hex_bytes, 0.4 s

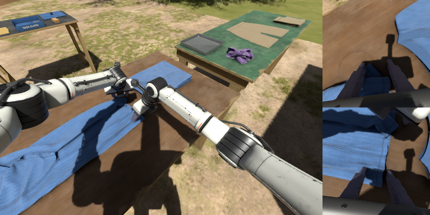R -115 543 424, -39 89 22, 62 8 78, 52. L -234 542 571, -23 85 48, 94 7 33, 56. Base. Head 0 49. Camera 1365, 0 75 66, 100 0 0

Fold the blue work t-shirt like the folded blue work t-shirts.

8058068428008008009758038058308008008008FE800800800800800
